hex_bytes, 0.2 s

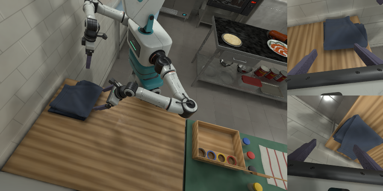R -285 709 725, -25 97 -6, 23 0 -97, 128. L -159 753 443, -69 71 14, 21 0 98, 128. Base. Camera 1805, 12 83 55, 99 -15 0

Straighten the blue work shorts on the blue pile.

done
